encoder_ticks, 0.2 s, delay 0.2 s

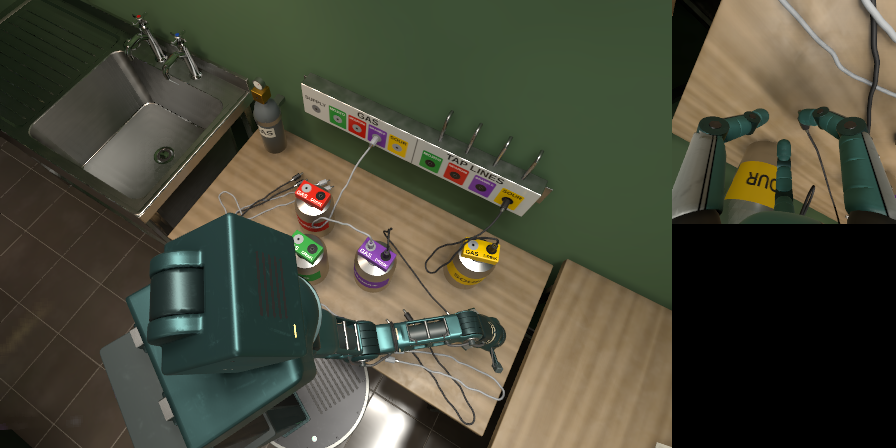R joints 24 16 78 -9 -51 -148, 528 -191 91, 19 11 -98, -66 75 -4, 41, tips 0 -29 153, 25 14 152, -25 14 152. Torso joints 772. Base. Camera 105 -143 1293, 20 35 -91, 84 -54 -2
2326,2234,2933,1941,1465,359,41,0,-29,153,25,14,152,-25,14,152,772,0,0,2048

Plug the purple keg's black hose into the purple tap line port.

2342,2218,2950,1931,1443,519,31,0,-23,153,21,12,152,-21,11,152,772,0,0,2048
